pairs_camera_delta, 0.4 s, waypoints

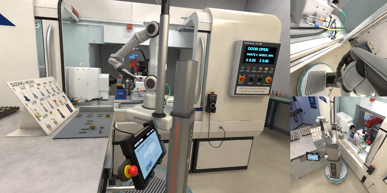R -140 -46 1236, 2 100 -5, 89 0 45, 0, tips 24 56 154, 28 74 157, 9 62 97, -14 59 86, -30 57 78. Base. Camera 1273, 4 -98 -20

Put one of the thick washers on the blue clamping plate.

position x=+126 y=+52 z=+51 rotation rx=-8.9 ry=+25.8 rz=+4.6 thumb thumb_x=+0 thumb_y=+1 thumb_z=+0 index index_x=+0 index_y=-2 index_z=-1 ring ring_x=+0 ring_y=+0 ring_z=+1 little little_x=+1 little_y=+0 little_z=+0 | base forward=+0 left=+0 turn_left=+0.0
